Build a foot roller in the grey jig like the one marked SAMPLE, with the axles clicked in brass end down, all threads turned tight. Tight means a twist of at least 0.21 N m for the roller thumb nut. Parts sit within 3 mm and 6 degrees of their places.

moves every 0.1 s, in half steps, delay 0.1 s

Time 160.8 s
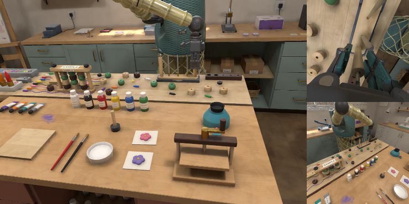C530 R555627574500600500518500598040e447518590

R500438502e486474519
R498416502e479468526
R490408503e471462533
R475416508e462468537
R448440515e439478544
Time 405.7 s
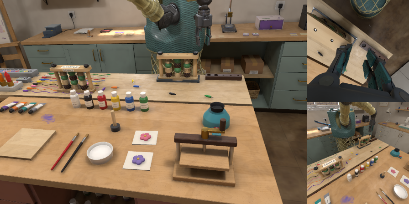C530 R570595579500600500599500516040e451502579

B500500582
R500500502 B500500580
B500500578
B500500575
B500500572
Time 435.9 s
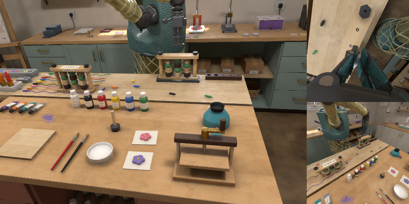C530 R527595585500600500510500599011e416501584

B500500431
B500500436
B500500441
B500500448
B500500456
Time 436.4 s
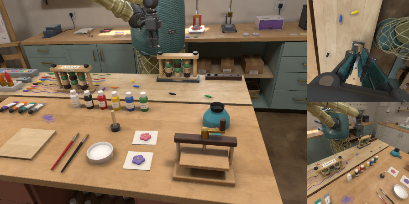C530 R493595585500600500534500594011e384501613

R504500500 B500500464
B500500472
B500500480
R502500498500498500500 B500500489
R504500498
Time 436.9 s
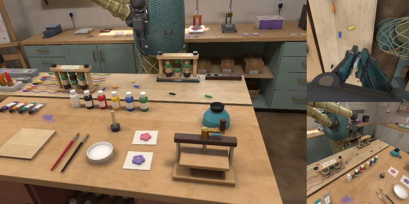C530 R478595588500600500545500590011e372501629

hold
R502498500
hold
hold
hold
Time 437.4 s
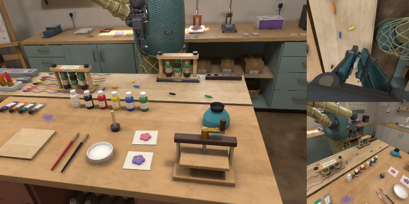C530 R478595588500600500544500590011e372501630

hold
R502510500
R502526500
R502552500
R504574498500498500500e513516465
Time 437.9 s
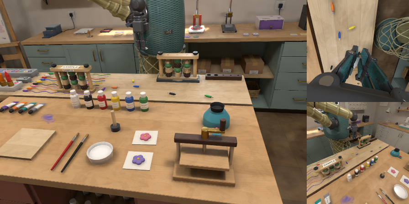C530 R478599587500600500544500590011e372501629

R504588498e518520456
R504594498500498500500e523522452
R506596501e525522450
R506596501e527526448
R504586498498498500500e527524450
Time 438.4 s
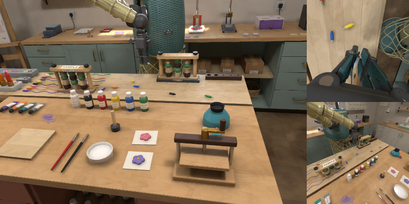C530 R480624587500600500543500590011e378506617

R502578498e524526456
R500572500e522526460
R500566502e520526464
R500548500
R500532500
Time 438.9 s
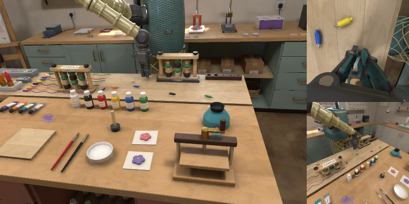C530 R480644587500600500542500591011e385513604

R502514502
hold
hold
hold
R500500500
R500502500
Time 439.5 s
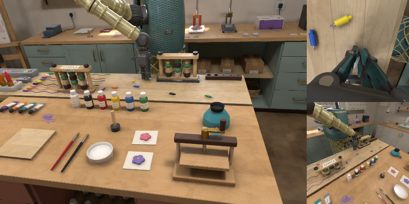C530 R480647587500600500542500591011e387514602

R500504500502500500500
R500506500
hold
R500500500
hold
hold
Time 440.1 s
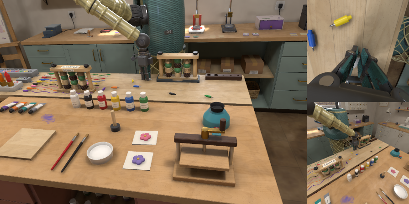C530 R480648587500600500542500591011e387515602

hold
hold
hold
R500500500500500500521
hold
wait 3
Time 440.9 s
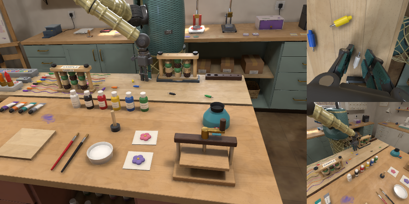C530 R480648587500600500542500591032e387515602

hold
R502488500
R502472500
R500446502
R497426506500500500538e472472545
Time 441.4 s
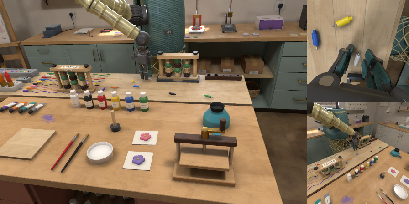C530 R480645587500600500542500591033e386513603

R493412507e462474557
R489408511e458476562
R483406514e456482566
R478406518e451486570
R476406520e451492570
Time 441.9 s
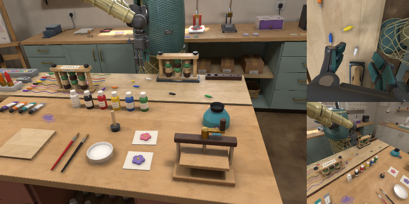C530 R477620590500600500542500591071e376507619

R476408522e452502566
R476414520e445530551
R478424518e445554533
R483446512e460550516
R489468507e479532506
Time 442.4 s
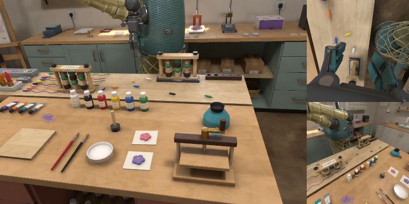C530 R470597595501600500542500591071e361512634

R498484504e492514501
hold
hold
hold
hold
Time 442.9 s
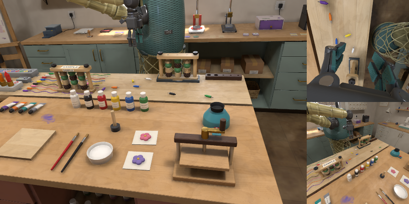C530 R469594596500600500542500591071e358516636

R502500500
hold
hold
hold
hold
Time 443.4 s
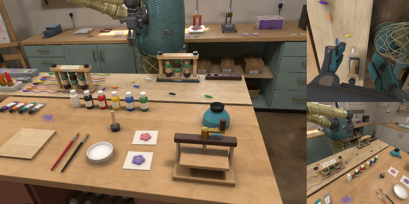C530 R469594596500600500542500591071e358516635

hold
hold
hold
hold
hold
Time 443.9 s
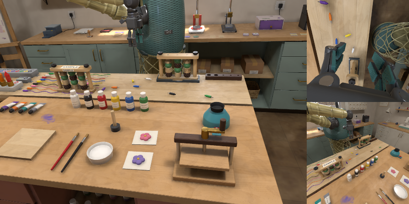C530 R469594596500600500542500591071e358516635

done
